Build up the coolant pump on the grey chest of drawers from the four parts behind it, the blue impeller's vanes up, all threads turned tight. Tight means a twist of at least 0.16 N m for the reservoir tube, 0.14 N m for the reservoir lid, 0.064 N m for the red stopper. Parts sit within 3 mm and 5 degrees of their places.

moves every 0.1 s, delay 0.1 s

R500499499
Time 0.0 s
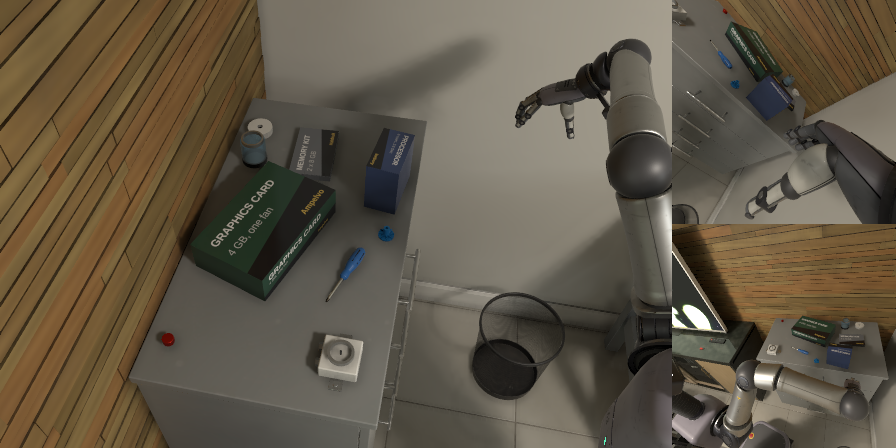C550 R602706486500600500407500537081t513490603i518589604m503590605r489590602e607656409

R500500499
Re499496501
Re499492502
Re498487502
Re498483503
Re497480504
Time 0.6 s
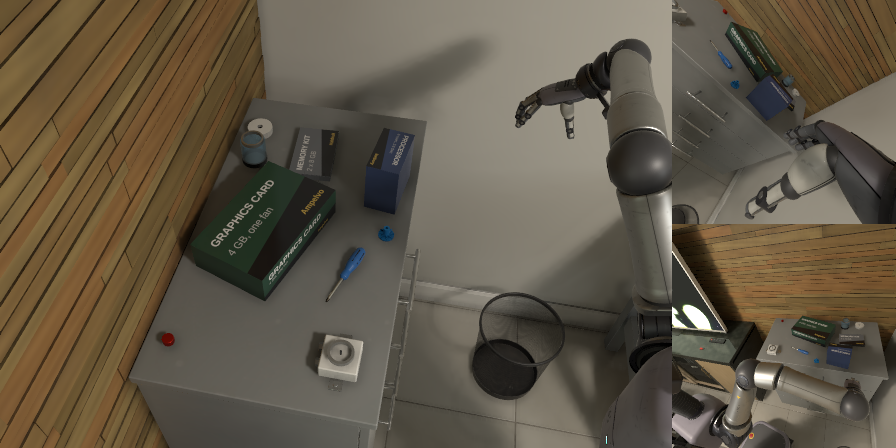C550 R602706486500600500407500537081t513490603i518589604m503590605r489590602e607654409

Re497479505
Re497478505
Re498479505
Re499481505
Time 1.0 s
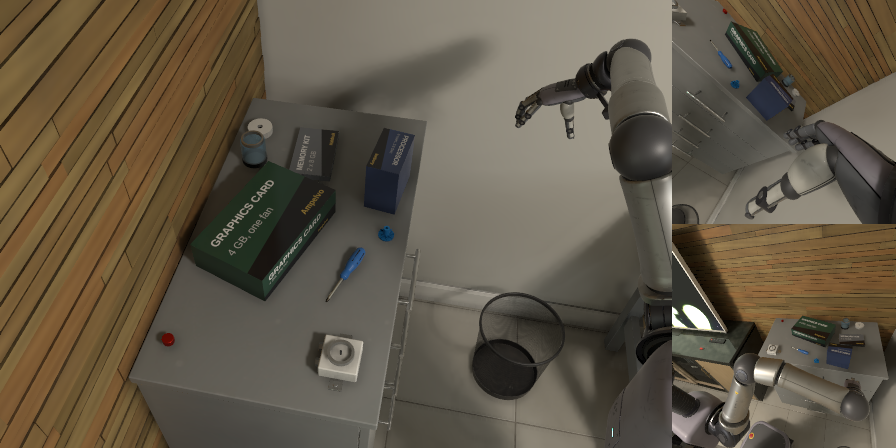C550 R602706486500600500407500537081t513490603i518589604m503590605r489590602e606648411

R500499498e499485504
Re499489503
hold
hold
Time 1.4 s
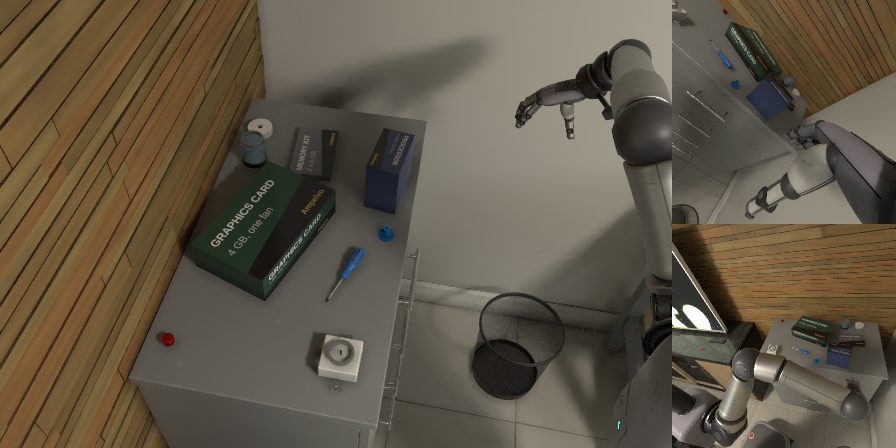C550 R602706486500600500407500537081t513490603i518589604m503590605r489590602e605643412

hold
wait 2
Rr500499500
Ri501500500m501500500r500483501
Ri502500500r501456489
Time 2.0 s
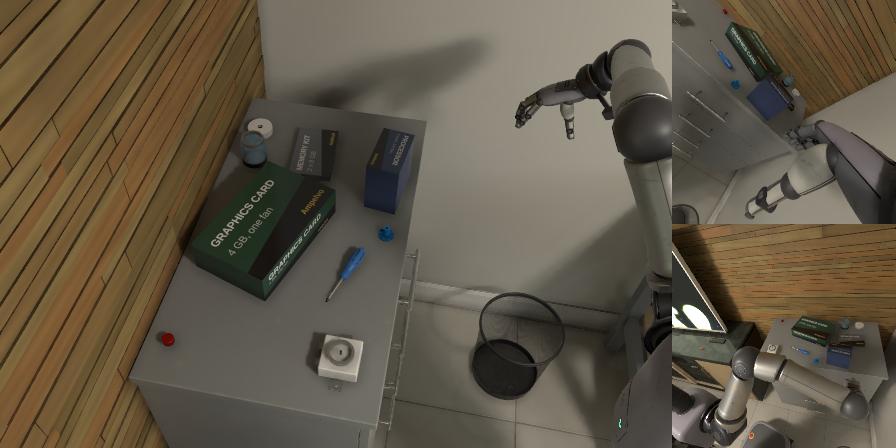C550 R602706486500600500407500537081t513490603i518589604m503590605r489589602e605642412

Rm502500500r502448464
Rr502466456
Rr501489467
hold
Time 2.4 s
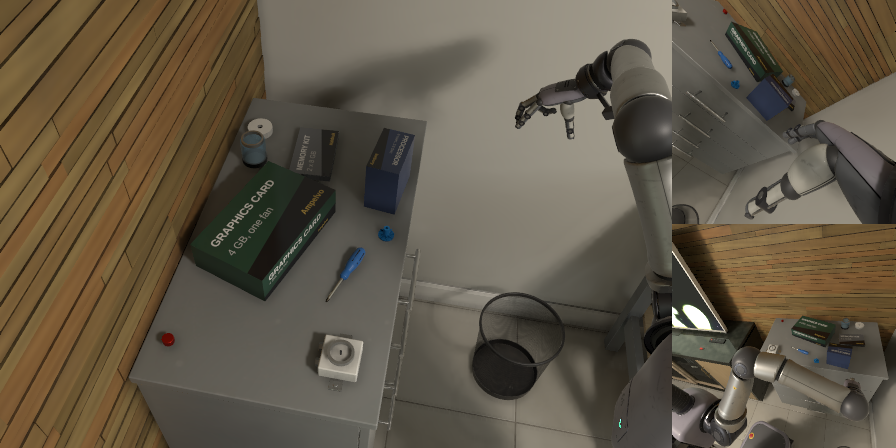C550 R602706486500600500407500537081t513490603i520589604m505590605r491534564e605642412

Rr500500495
R498499499t500504501i500494501m500496500
R489500496500501500500t500512501i500485501m500488500
R476501492500502500500m500488500
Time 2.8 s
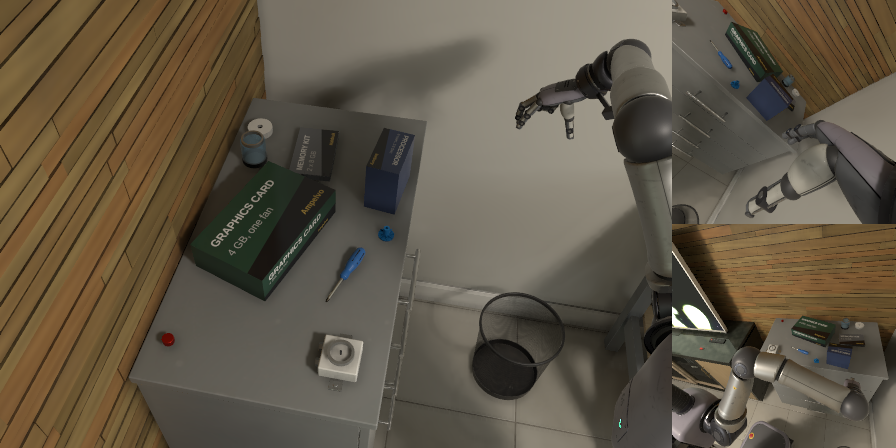C550 R602706486500600500407500537081t513492604i520585605m505587605r491534556e605642412

R456504485500504500500t500512500i500489500m500488500
R439506479500506500500t500511500i500489500m500488500e466506470
R425507475500507500500t500513500i500488500m500488500e460510464
R418508472500508500500t500513500i500489500m500488500e458514461
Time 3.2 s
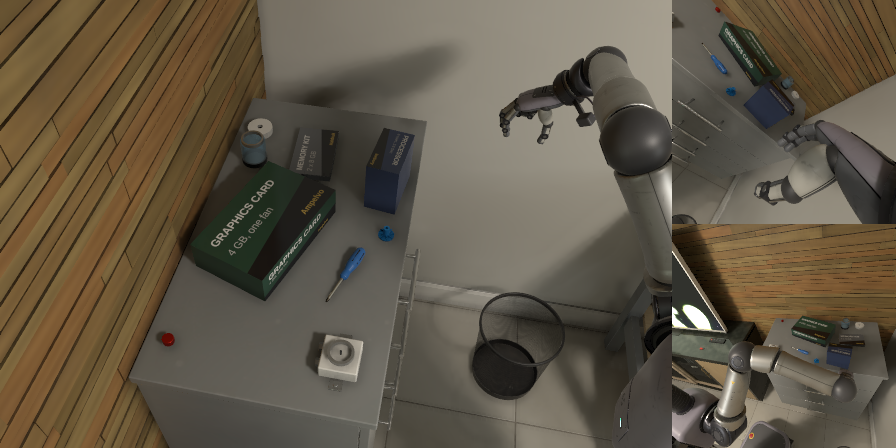C550 R588707482500600500409500541049t513507605i520568606m505570605r491534555e599642407

R415509471500508500500t500510500i500495500m500495500e460518461
R415510471500508500500t500503500i500496500m500495500e463521462
R414510471500508500500t500503500i500498500m500496500
R414512471500508501500t500503499i500497499m500497499e476518471
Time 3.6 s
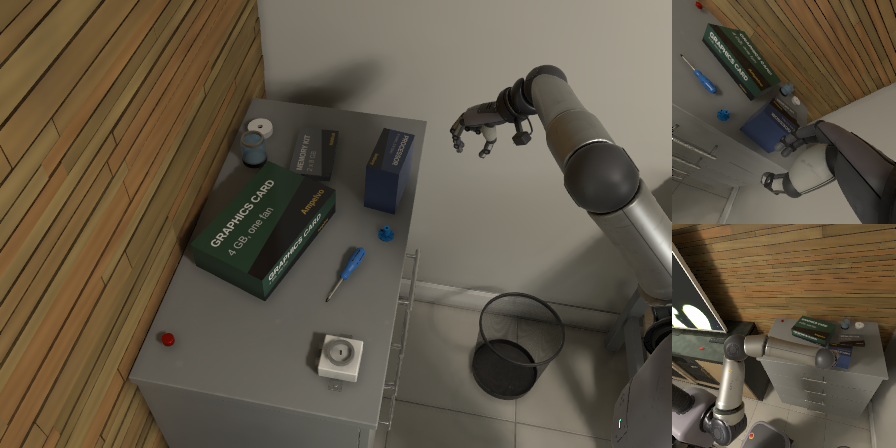C550 R562710474501600500413501549030t513518605i520559606m505561605r491534555e586647395

R417520472500507501500t501513497i500493498m500494498r500500498e486512482
R424532474500507501500t500501500i500501500m500499500r501500500e492508494
R438549478501506501500r500500501e496506509
R452563483501505501500m500502501r500500501e493512517
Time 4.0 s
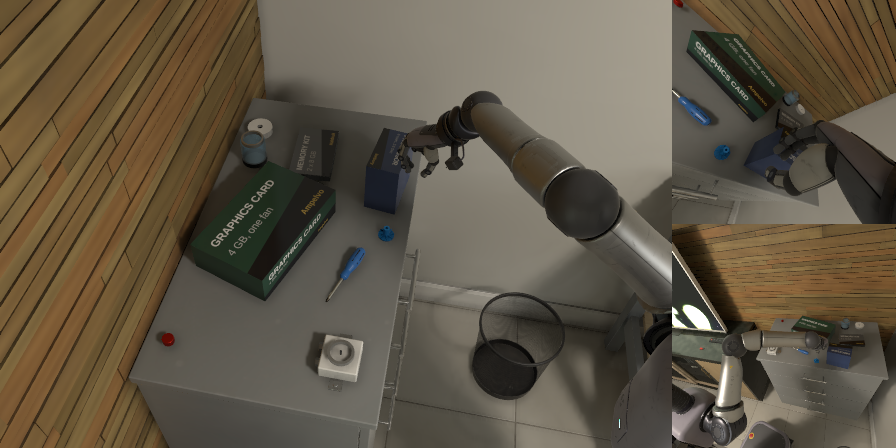C550 R537717467501600499417501556021t513524604i520557605m505557605r492534555e580652388

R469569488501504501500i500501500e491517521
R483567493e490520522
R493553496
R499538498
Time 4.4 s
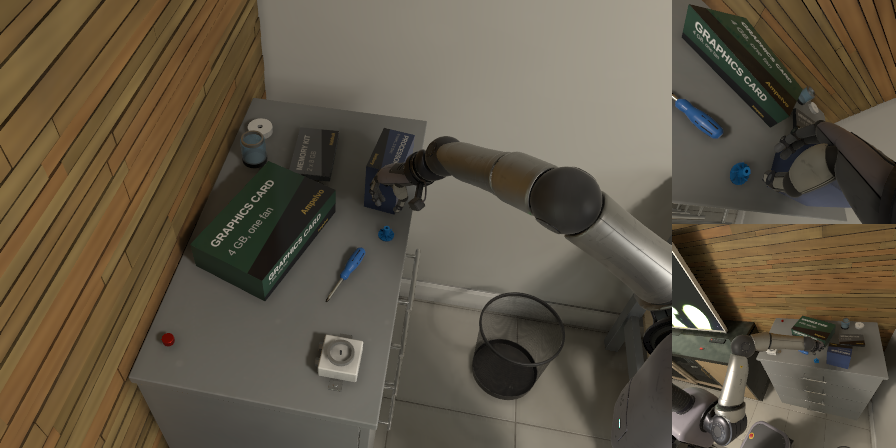C550 R526738463500600500419500559026t513520604i520559605m505559605r492534556e577657394

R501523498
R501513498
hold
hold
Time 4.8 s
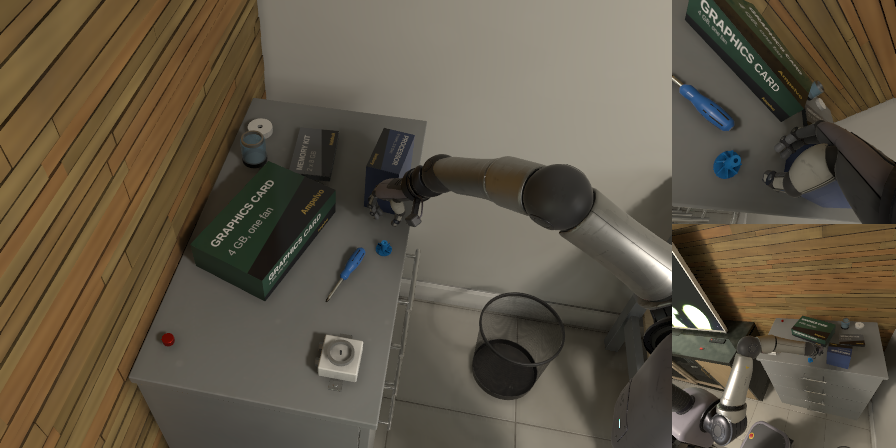C550 R526746463500600500419500559026t513520604i520559605m505559605r492534556e576660398

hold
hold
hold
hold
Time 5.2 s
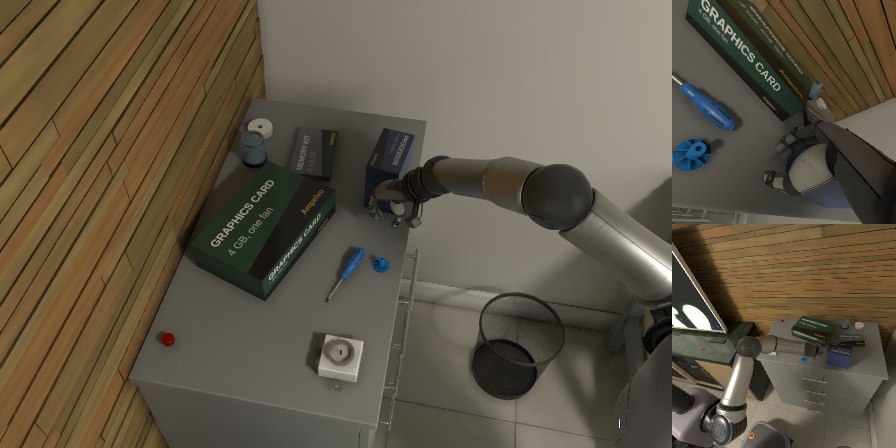C550 R526747463500600500419500559026t513520604i520559605m505559605r492534556e576660398

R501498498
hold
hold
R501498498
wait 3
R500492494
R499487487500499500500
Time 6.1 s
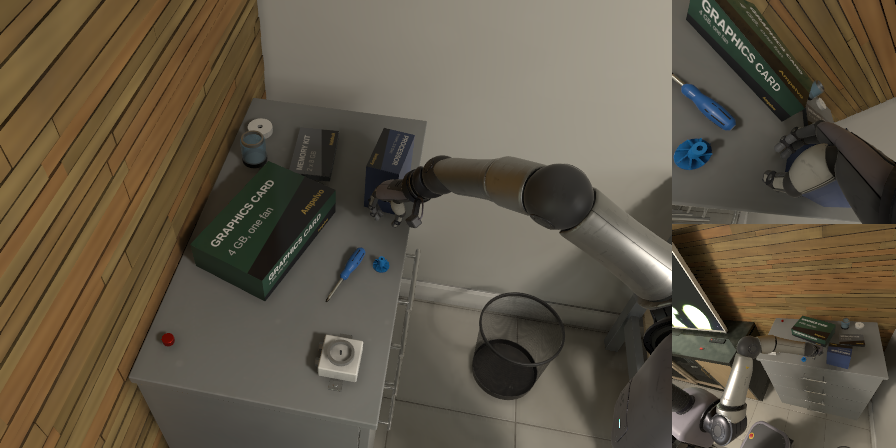C550 R526747463500600500419500559026t513520604i520559605m505559605r492534556e577660398

R496487470500497500500
R494491454500495500500e509481479
R494496447500494500500e513479483
R494500451500494500500e515479492
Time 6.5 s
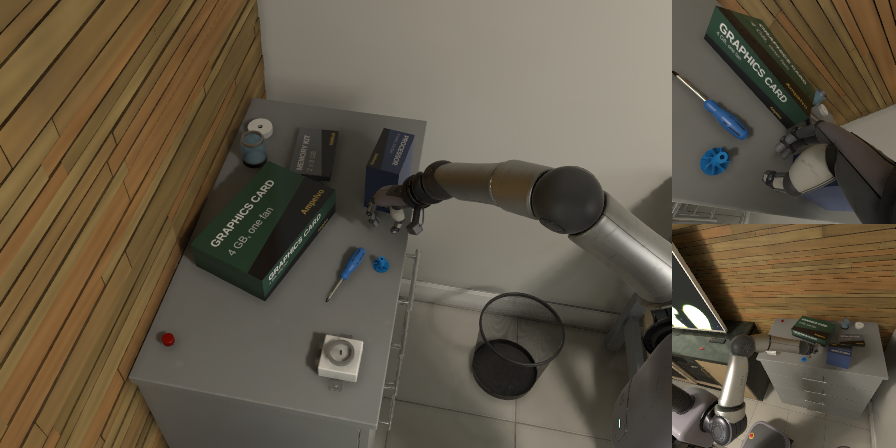C550 R525743454500600500418500557026t513520604i520559605m505559605r492534556e578656393

R496504464e512486501
R498507478
R499508489
R500507495499499500500
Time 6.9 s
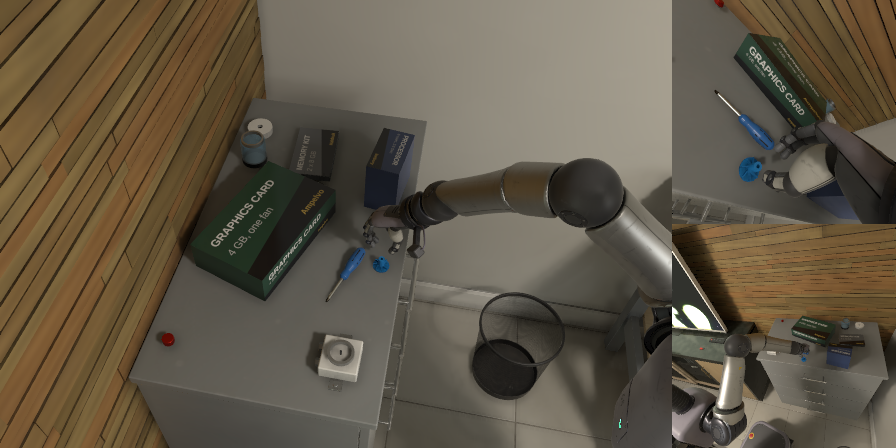C550 R523745443500600500415500553026t513520604i520559605m505559605r492534556e582651392

hold
hold
hold
hold
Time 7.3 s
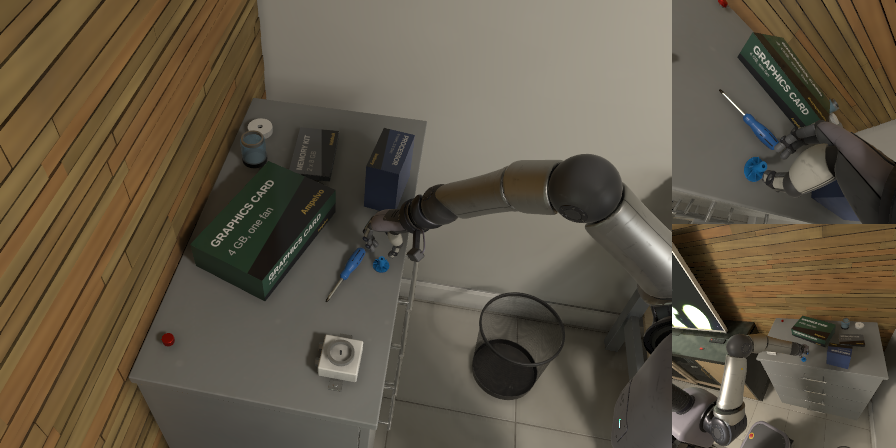C550 R523746443500600499415500552026t513520604i520559605m505559605r492534556e582651394

R500504499t500502500i500498500m500498500
R501510500501500500500t500505499i500499500
R501516500t500501500i500498500
R501520500t500504500m500498500
R501519499t500501500i500498500m500497500
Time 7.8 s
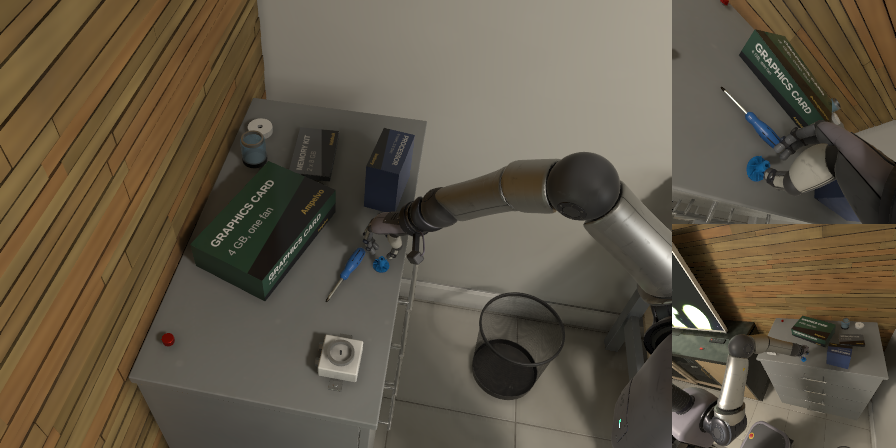C550 R523749443500600500415500552021t513523604i520557605m505557605r492534556e582652396

R500515499t500503500i500496500m500495500
Rt500503500m500495500
Ri500496500m500495500
Rt500503500i500496500m500495500
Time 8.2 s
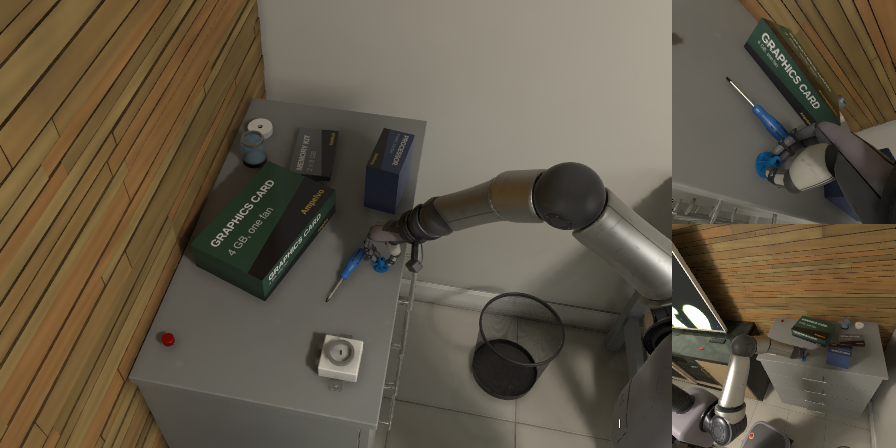C550 R523754443500600500415500552015t513526604i520554605m505552605r492534556e578656395

Rt500503500i500496500m500495500
Rt500503500i500496500m500495500
Rt500499500i500495500m500499500
Rt500503499i500499499m500499499
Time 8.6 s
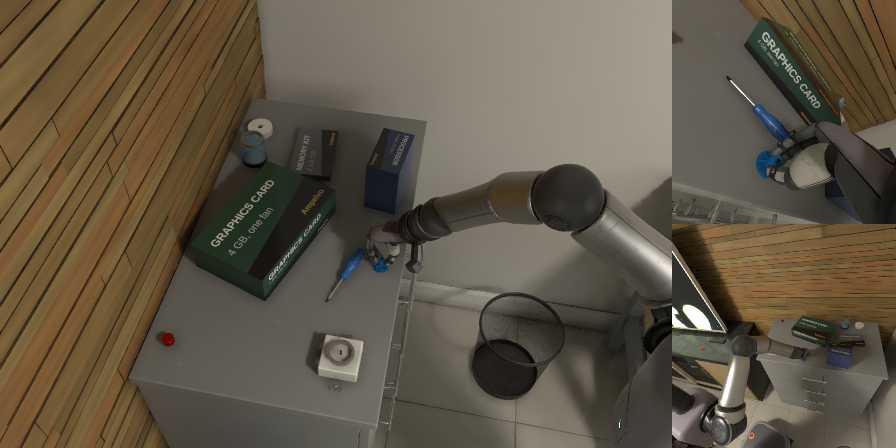C550 R523754443500600500415500552008t513528604i520550605m505547606r492534556e578656395

Rt501509498i499498499m500497498r500500498
Rt501512497i499498499m500496498
Rt501509497i499496499r500500497
R500498499t501509497i499494498m499495498
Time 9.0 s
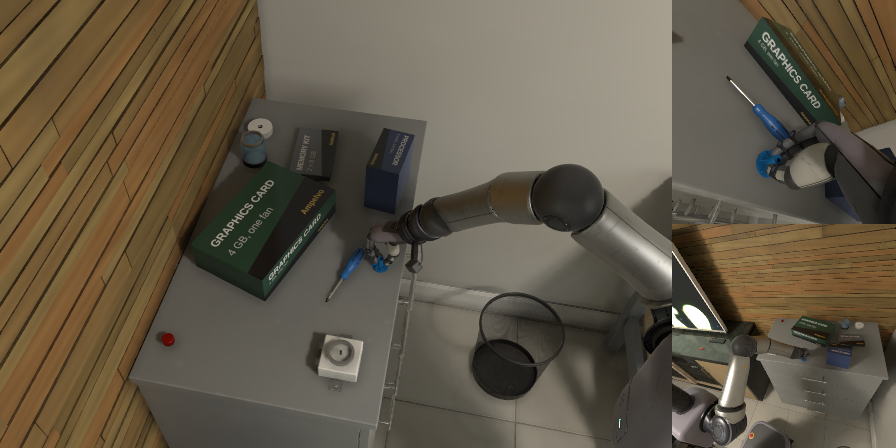C550 R523754443500600500415500552005t513530604i520550605m506546605r492534554e578656395

R501489499i499493497r500500498
R500476499r500500498e516483506
R500456499t501509497r500500498e518477490
R501439498i499493498m500498499r500500498e515476470
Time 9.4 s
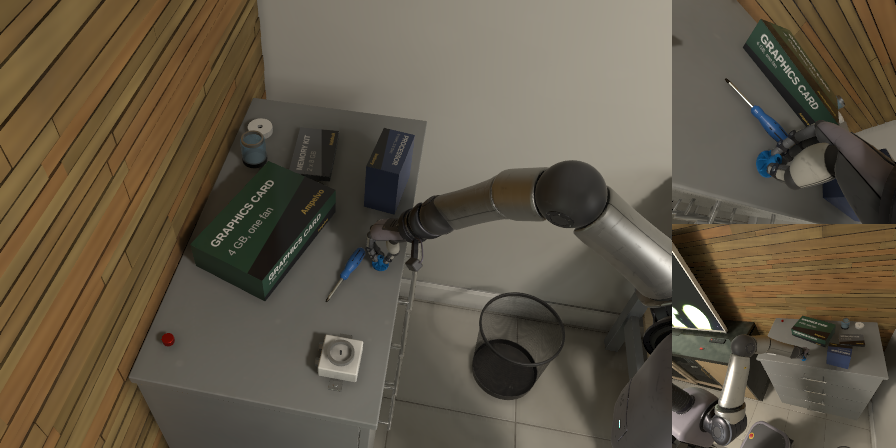C550 R523752443500600500415500552004t513531604i520549605m505543604r492534551e580654395

R502432498t501510497i499492498r500500498e514478463
R502435498r500501498e515480468
R502453499r500501498e513485482
R502472500t501511497i498491497e510490493
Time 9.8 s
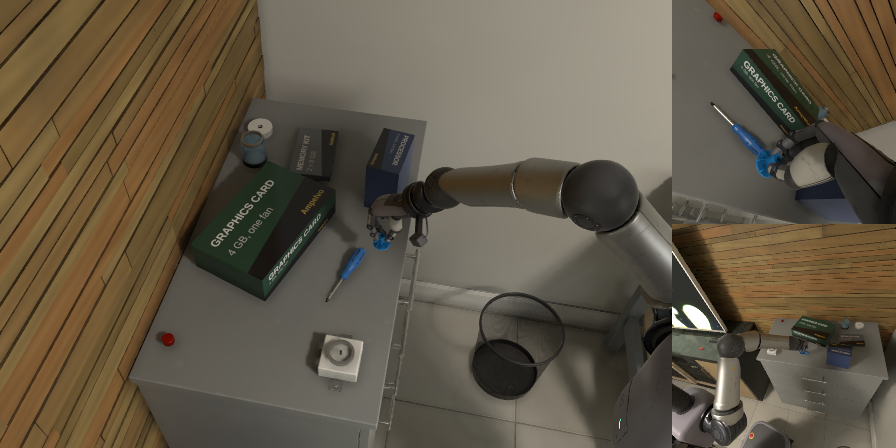C550 R523733443499600500415499552003t513531604i521549606m505543604r492534549e585647387

R501489500t501511496m500497499r500501499
R500497499i497490496
R500500499t502512496r500501499
hold
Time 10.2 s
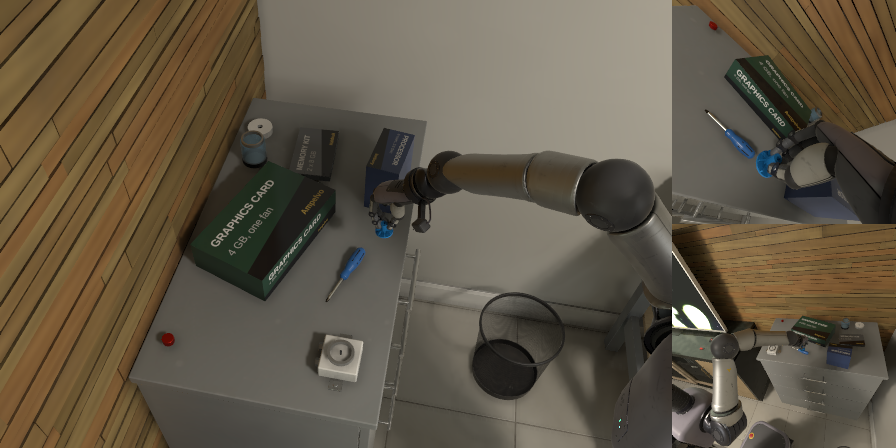C550 R524727443500600500415500553002t512531604i521549606m505543604r492536547e587645385

hold
Rt502513495
Ri498489496
R500500499
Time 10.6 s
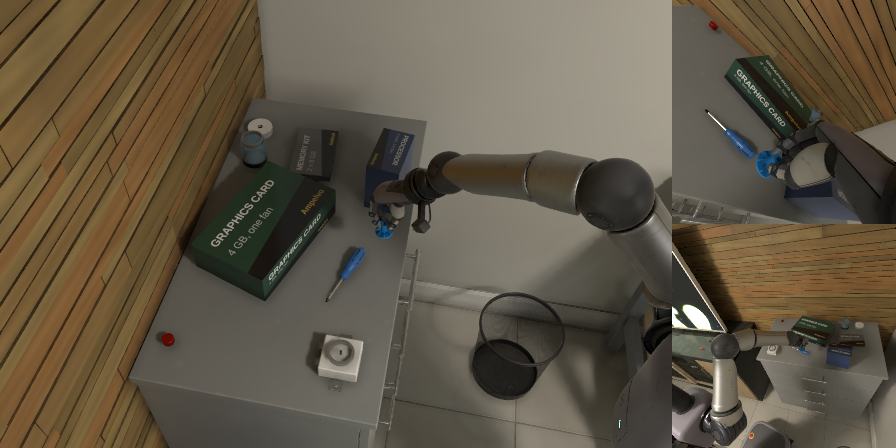C550 R524727443500600500415500552003t512531604i520549606m505543604r492536547e587645385

hold
R500500499
hold
hold
B502497503
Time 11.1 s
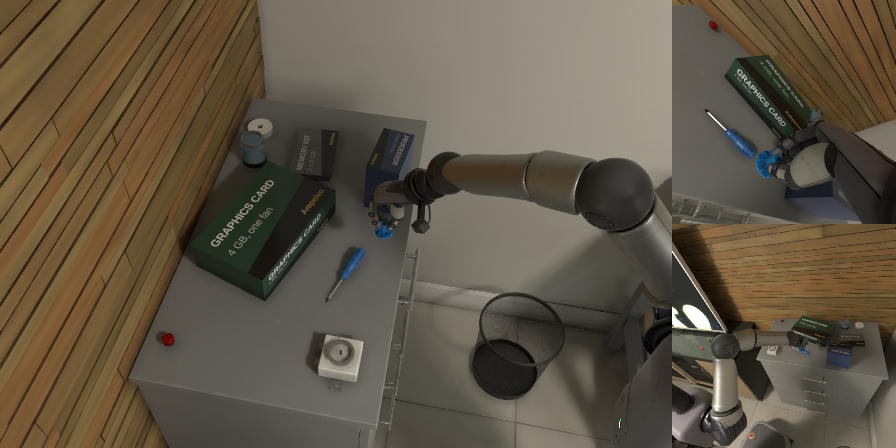C550 R523727443500600500415500552002t513531604i520550606m505543604r492536547e587645385

B507489510
B514477521
B521465531
B527456539
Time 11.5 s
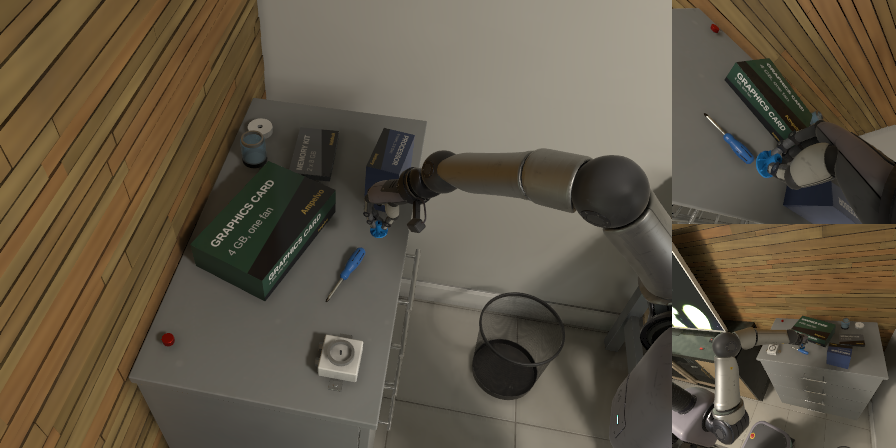C550 R520726443500600501413499550002t513531604i520550606m505543604r492536547e585645389

Rm500498500 B531451544
B533449547
B532450546
B530453543
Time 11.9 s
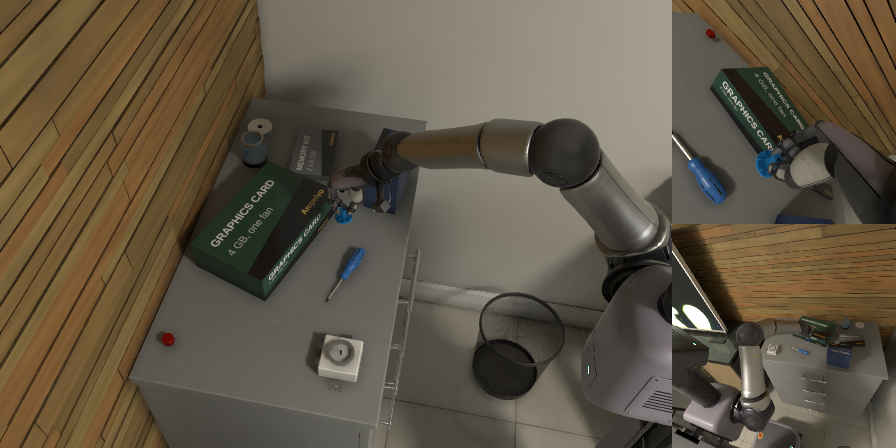C550 R502727453500600500408500538002t513531604i520550606m505543605r492536547e573645406

B525460537
B519469529
B512480519
hold
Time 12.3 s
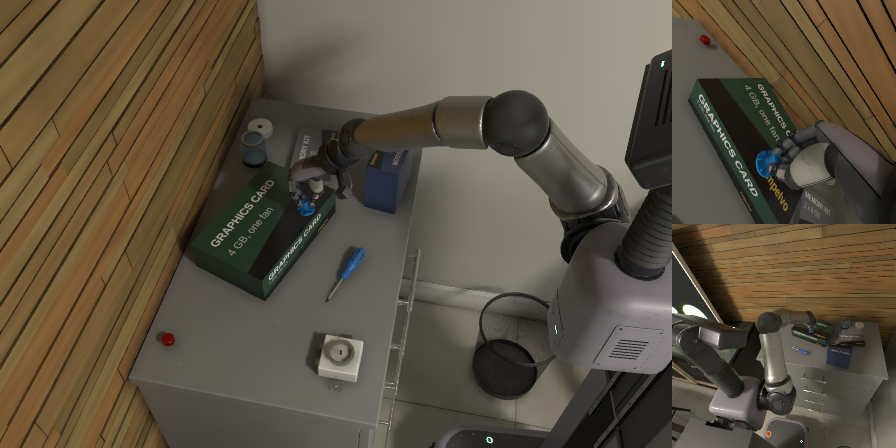C550 R485728458500600500404500528002t513531604i520550606m505543605r492536547e562645419

B501499501
B500500500
B501498502
Rt502512496i498487495 B502497503
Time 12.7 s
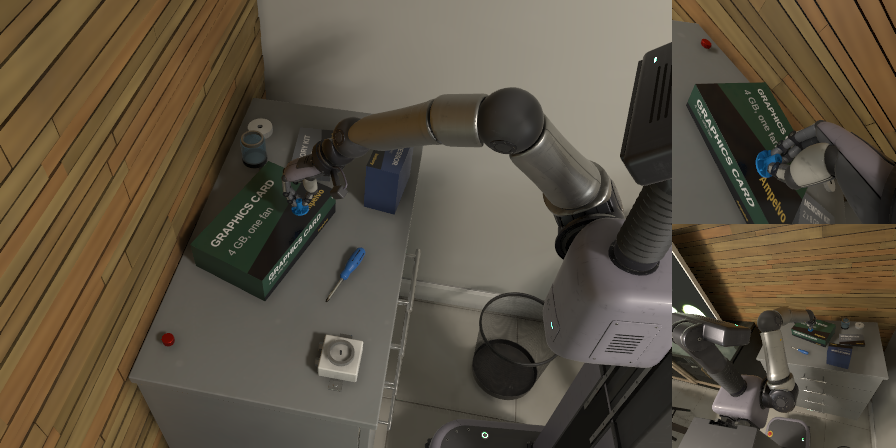C550 R483727457500600500404500526002t513531604i520550606m505543605r492536547e560645420

B502496503
B503495504
B503495505
B503494505
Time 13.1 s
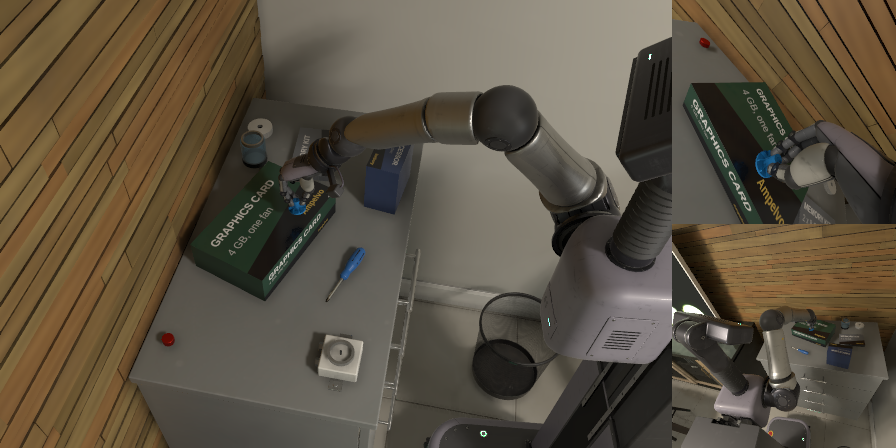C550 R481727458500600500403500525003t512531604i520549606m505543605r492536547e559645422

B503493505
B504493506
B505493507
B505492507
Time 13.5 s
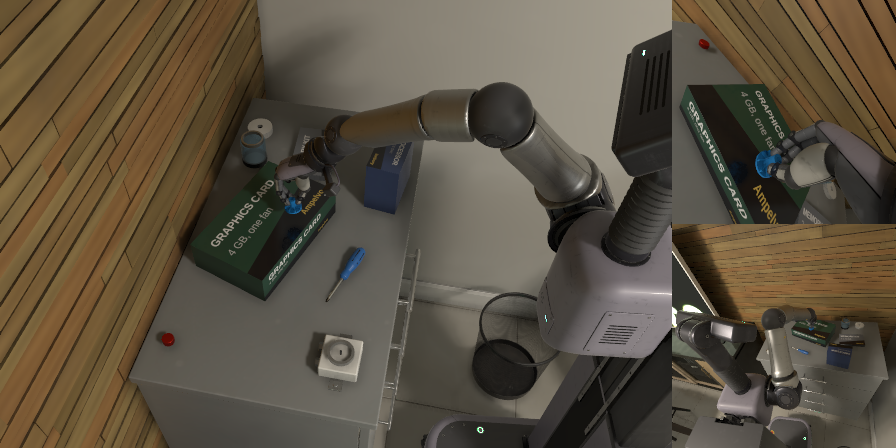C550 R479727459500600500403500524003t512531604i520549606m505543605r492536547e557645423

B505491508
B505491508
B505491508
B505491508
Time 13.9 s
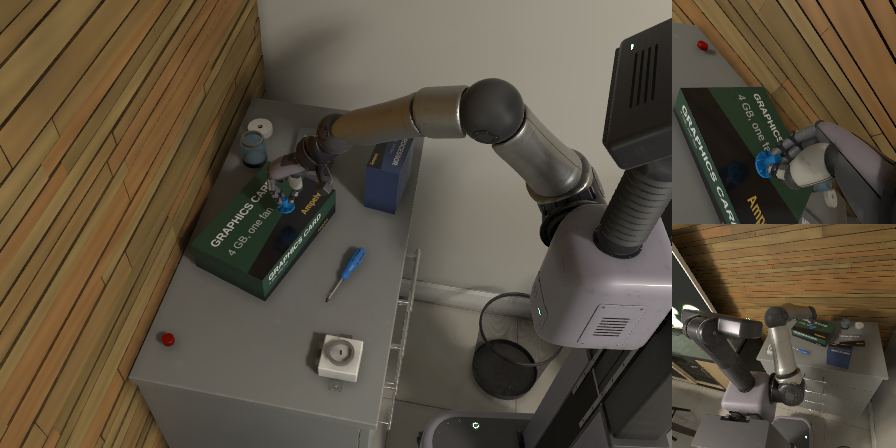C550 R476727459500600500402500522003t512531604i520549606m505543605r492536547e555645426

B506491508
B506491508
B506491509
B505491509
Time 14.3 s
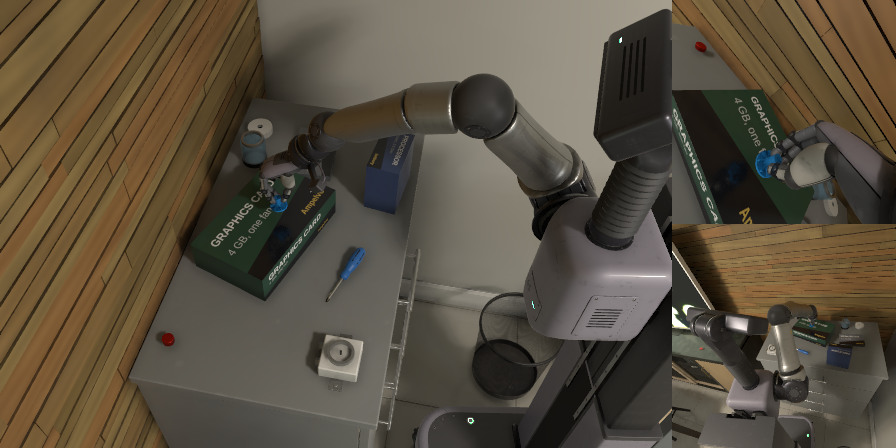C550 R472727460500600500402500519003t512531604i520549606m505543605r492536547e552645428

B505491508
B505491508
B505491508
B505491507
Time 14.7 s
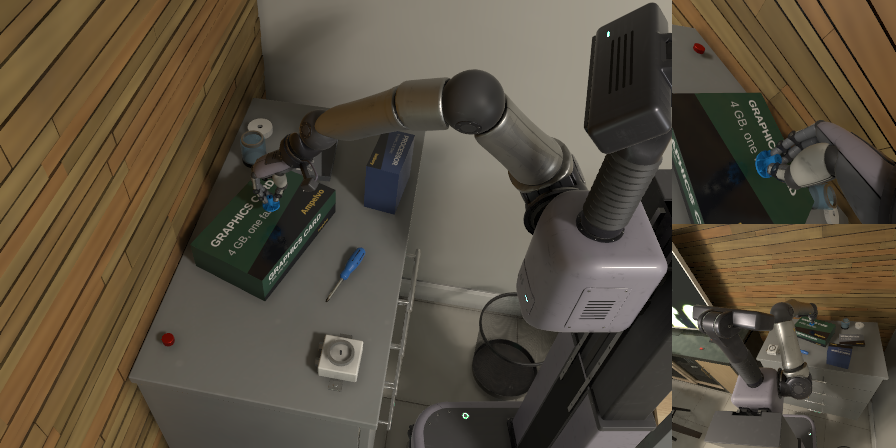C550 R468727460500600500401500517003t512531604i520549606m505543605r492536547e549645431

B505492507
B504493507
B504494506
B504494505
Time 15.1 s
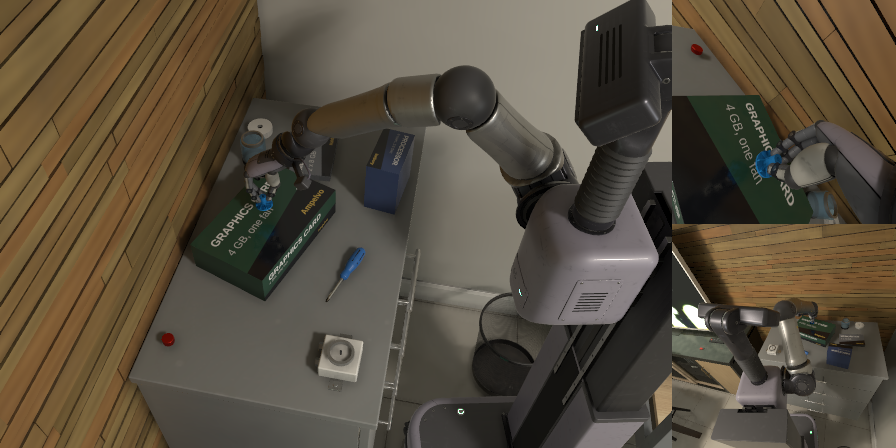C550 R465727461500600500401500515003t512531604i520549606m505543605r492536547e546645433

Rt503513495m500499499 B503494505
B503495505
B503496504
B502497503
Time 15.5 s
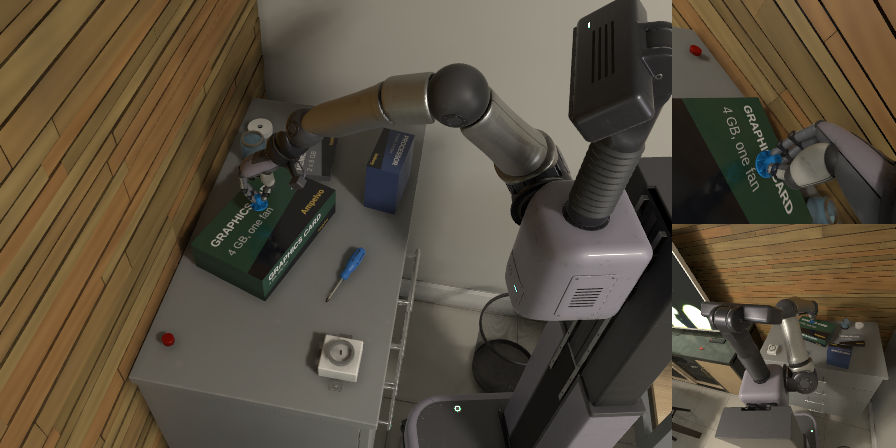C550 R462727461500600500401500513003t513531604i520549606m505543605r492536547e544645434

Rt503511497i498489496m501500500 B501497502
Rt503509497i498491496
B501499501
Rt502509497i498491497
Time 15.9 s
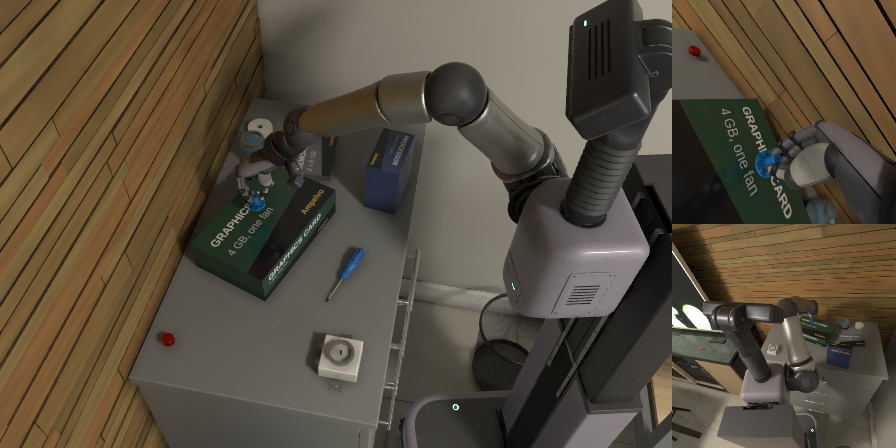C550 R461727461500600500401500512003t513530604i520549606m506544605r492536547e543645435

hold
hold
hold
hold
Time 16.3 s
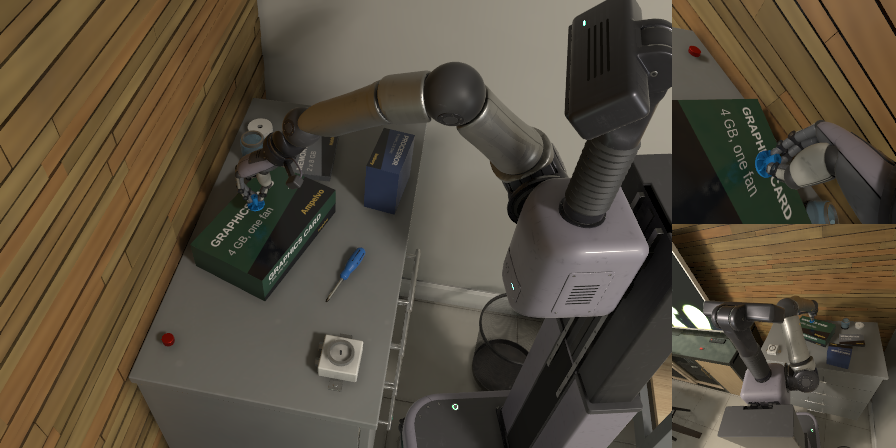C550 R461727461500600500401500512003t514530604i520549606m506544605r492536547e543645435

hold
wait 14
Re502496511
Re503493521
Re504491529
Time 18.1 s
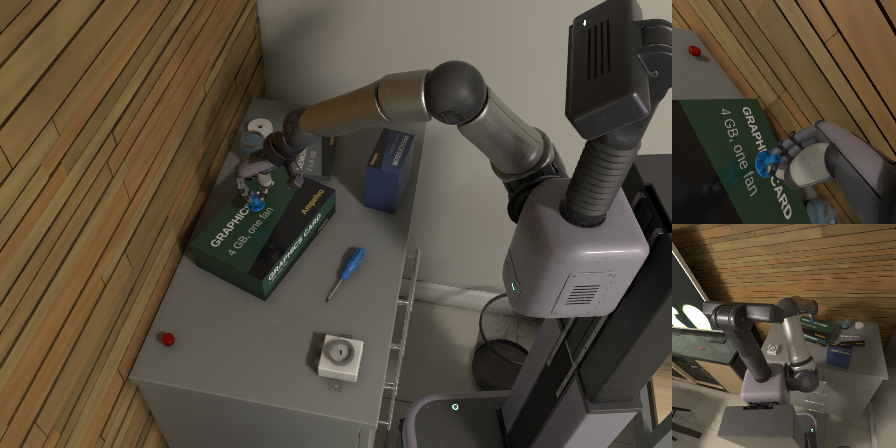C550 R461727461500600500401500512003t514530604i520549606m506544605r492536547e543645435

Re504492530
Re504494528
Re503496525
Re503497523
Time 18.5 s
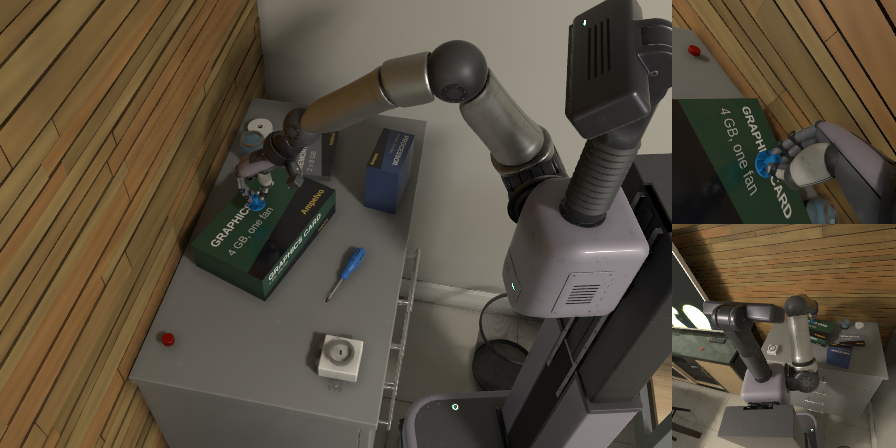C550 R461727461500600500401500512003t514530604i520549606m506544605r492536547e544642444

Rt500509497e503498522
Re502498521
Re502499520
Re502500519
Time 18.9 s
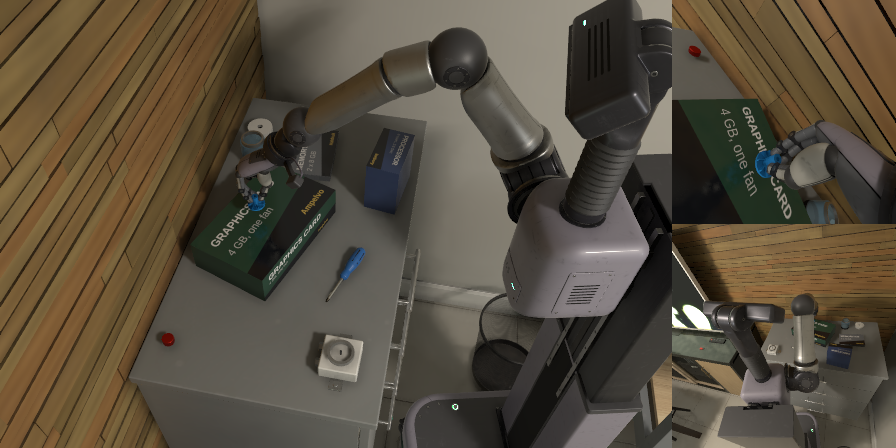C550 R461727461500600500401500512003t513531604i520549606m506544605r492536547e545641451

Re502501519
Re502501520
Rt502510497i498490496e502502521
Re502503523
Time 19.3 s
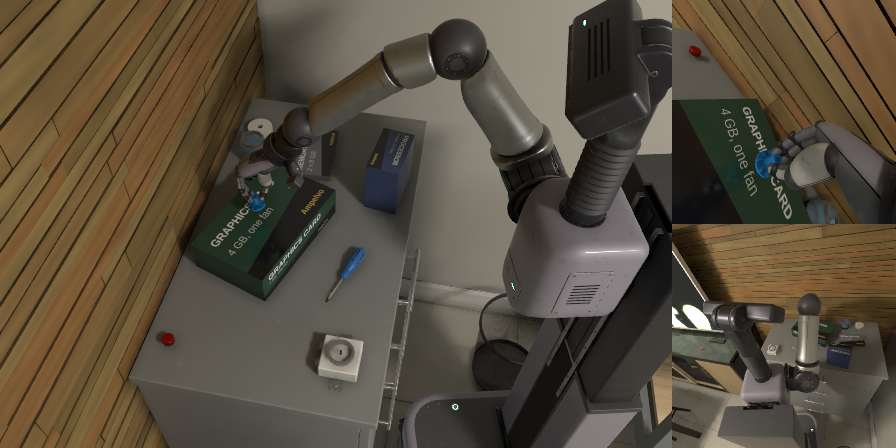C550 R461727461500600500401500512003t513531604i520549606m506544605r492536547e546641457

Re502504525
Re502506528
Re502508532
Re502512537
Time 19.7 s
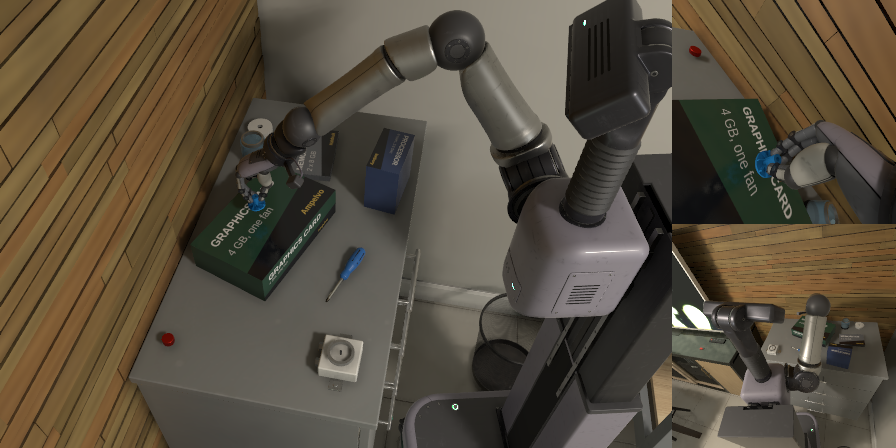C550 R461727461500600500401500512003t513530604i520549606m506544605r492536547e547642465

R504499492e503508526
R509500483e504500506
R519501466e506488479
R530503449e510479455
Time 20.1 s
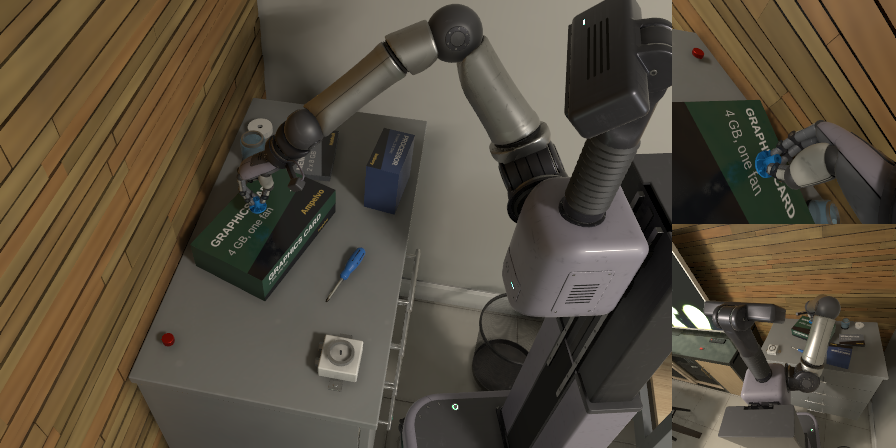C550 R463728458500600500401500512003t513530604i520549606m506544605r492536547e548645473

R538505435e514476437
R543506429e519478427
R546507426e523483424
R547508425t502512496i498489496m499499500
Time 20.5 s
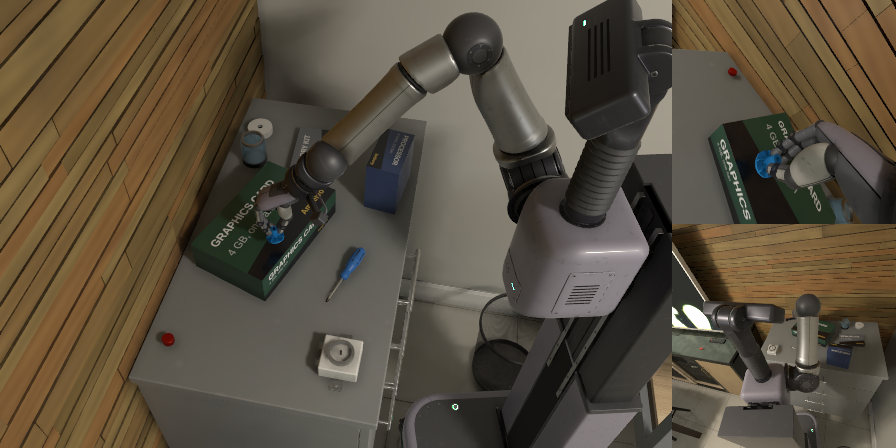C550 R473729439499600500401499512003t513530604i520549606m506544605r492536547e551638456

R547508424t502514495
R546509424e524498451
R546510425i498488495e514500471
R545510425t503512496m500498499e502503488
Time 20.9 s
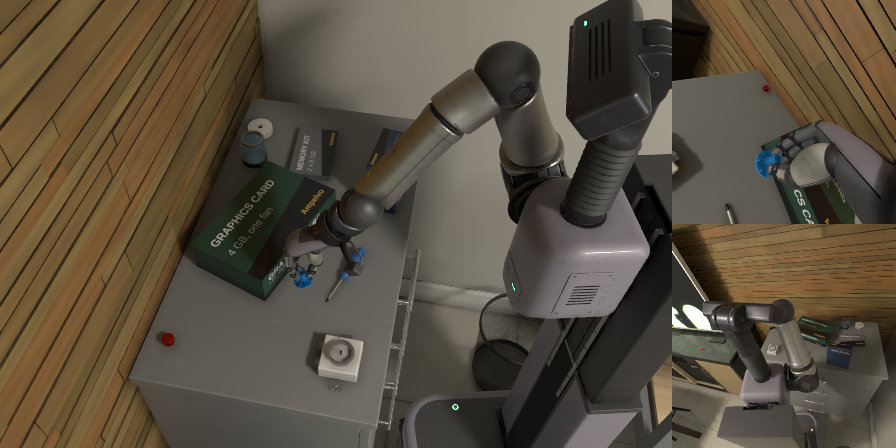C550 R487731415500600501401500512003t512531604i520549606m505544605r492536547e560635434

R542514431499499500500e490506493
R536517439e480511495
R526519455e477513494
R516520473e479513494
